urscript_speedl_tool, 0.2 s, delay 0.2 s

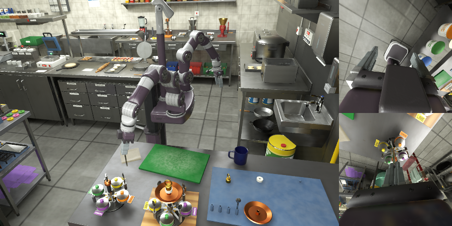R -258 730 922, -25 96 -12, 38 -1 -92, 5. L 380 806 1864, 16 98 -14, 11 -16 -98, 94. Base. Camera 1041, -2 50 87, 100 5 0

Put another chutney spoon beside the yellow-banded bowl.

speedl(in_tool([0.005, 0.003, 0.000, 0.02, -0.01, 0.00]), a=5) # right
rq_move(255) # right
speedl(in_tool([0.003, -0.001, 0.002, 0.00, 0.00, 0.00]), a=5) # left
rq_move(0) # left
set_base([-0.153, -0.001, 0.01])
